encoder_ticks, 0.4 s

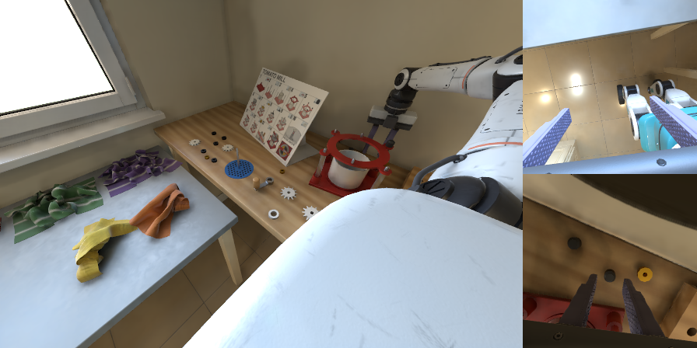R joints 24 107 -56 57 121 -74 26, 209 -771 59, 0 0 -100, -96 -27 0, 42. L joints 3 125 39 123 -37 99 -131, 257 270 308, 0 0 -100, 0 -100 0, 128. Torso joints 391. Base. Head -46 43. Camera 128 -60 465, 51 -52 -68, -72 -70 0
2324,3268,1409,2702,3425,1202,2344,42,2080,3476,2496,3445,1625,3170,562,128,391,0,0,2048,1528,2537

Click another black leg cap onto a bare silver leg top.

2326,3257,1397,2698,3425,1215,2341,42,2079,3477,2496,3445,1625,3169,563,128,391,0,0,2048,1529,2537
